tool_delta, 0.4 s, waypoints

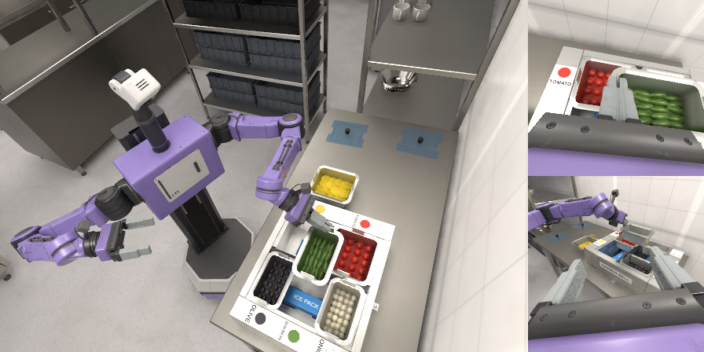R -430 692 394, 97 16 20, 23 -19 -96, 94. L 67 811 446, 75 53 -39, -46 0 -89, 3. Base. Camera 1072, -12 77 63, 99 15 0

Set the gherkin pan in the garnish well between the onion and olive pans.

R500500499500500500500 L483592503500501499497 B500500500
